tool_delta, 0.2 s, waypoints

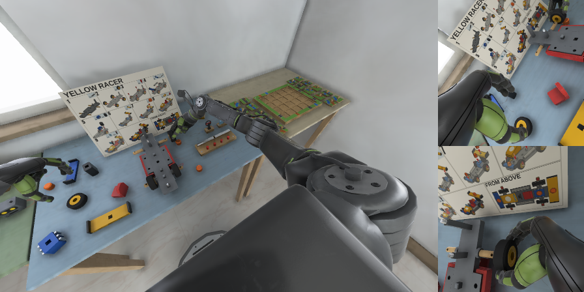R -224 527 487, -54 48 -69, -44 53 72, 51, tips 15 12 124, 23 78 126, 6 78 126, -10 43 56, -22 41 51. L -467 402 178, -1 100 1, 6 1 -100, 66, tips 15 -6 125, 24 -87 125, 7 -87 125, -10 -41 66, -21 -39 59. Base. Camera 584, 0 78 62, 100 0 0

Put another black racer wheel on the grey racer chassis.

R497502508501500499485t501521497i499489499m500489498r500500500l500500500 L500500500500500500501t499500500i500500500m499500500r500500500l501500500 B500500500
